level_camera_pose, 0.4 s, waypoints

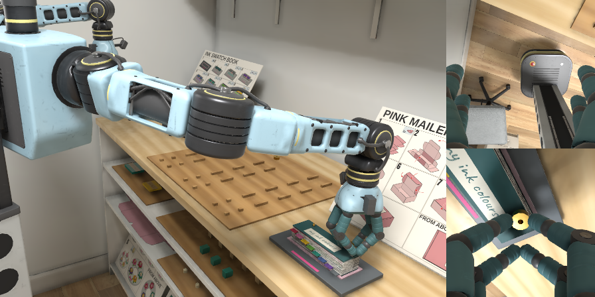R 274 469 702, 0 100 -8, 100 1 9, 14, tips 18 -15 131, 19 15 130, -19 6 128, -19 -7 128. L -363 301 1320, 0 100 0, 79 0 -62, 112, tips 19 66 131, 19 -66 131, -19 -66 131, -19 66 131. Base. Camera 538, 1 36 93, 100 -4 0
R568617425500600492600501509014t500500500i500500500m500500500r500500500 L409575580500600500579500438112t500500500i500500500m500500500r500500500 B500500500

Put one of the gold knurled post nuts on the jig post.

R564617427493600496552500415000t500508498i500488496m500497499r500503499
